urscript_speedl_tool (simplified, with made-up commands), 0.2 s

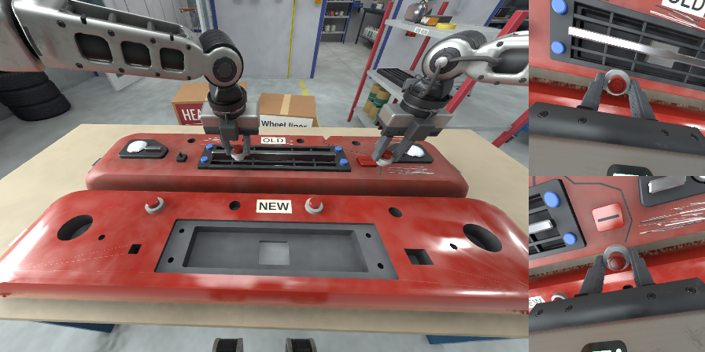R 297 279 349, 0 100 6, 100 0 -3, 37. L -66 275 367, 1 98 22, 100 0 -3, 37. Base. Head 0 45. Camera 348, 0 71 71, 100 0 0

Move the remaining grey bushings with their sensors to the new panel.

right: speedl(in_tool([-0.231, -0.003, -0.010, 0.00, 0.00, 0.00]), a=5)
right: rq_move(191)
left: speedl(in_tool([-0.228, 0.001, -0.045, 0.00, 0.00, 0.00]), a=5)
left: rq_move(192)
set_base([0.000, 0.000, 0.00])
set_head([0.00, 0.00])
